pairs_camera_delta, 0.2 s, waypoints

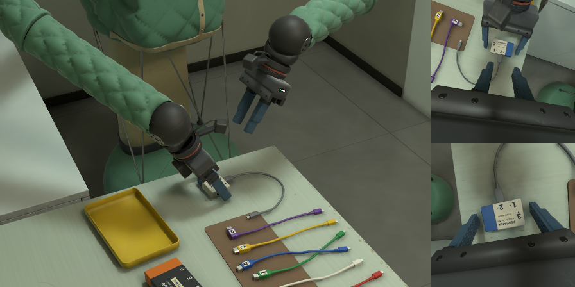R -5 85 1581, 42 60 68, 50 47 -72, 94. L 62 -45 1548, -44 86 26, -50 -47 72, 36. Camera 977, -3 -83 -56

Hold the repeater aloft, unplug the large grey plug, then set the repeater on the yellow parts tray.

R: position x=+0 y=+0 z=+0 | L: position x=+0 y=+0 z=+0
